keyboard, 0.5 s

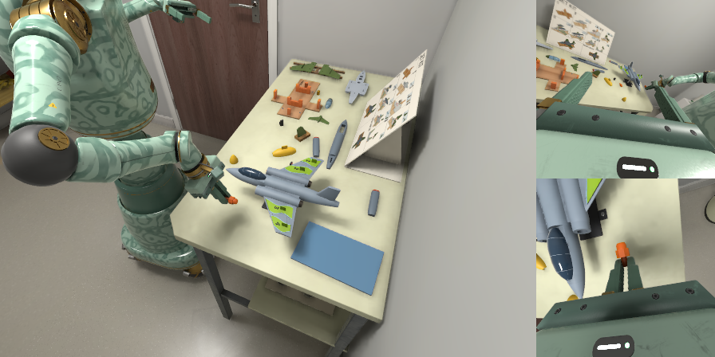R -136 661 512, 41 91 -3, -36 13 -92, 9. L -272 411 1142, 71 12 -70, -63 -35 -70, 110. Base. Camera 1540, -1 75 66, 100 2 0

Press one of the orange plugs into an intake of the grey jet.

R> d40 f4 w41 i4 e2 l1 x8
